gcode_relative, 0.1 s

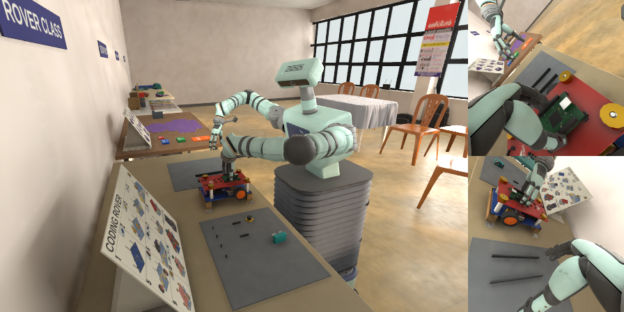R 462 -270 153, 0 0 -100, 70 71 0, 81, tips 13 -11 103, 20 89 104, 5 90 106. L 491 6 100, -2 0 -100, 0 100 0, 47, tips 13 -10 104, 20 -69 105, 5 -69 105. Base. Camera 793 930 560, -31 -88 -35, -94 34 -1

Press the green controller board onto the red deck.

T2 G91 G1 X0.1 Y0.2 Z-1.3 A0.0 B0.0 C0.0 S30.7
T2 M100 (thumb) 0.1 -1.5 -1.0
T2 M100 (index) -0.4 2.2 -1.1
T2 M100 (middle) -0.7 1.1 -1.1
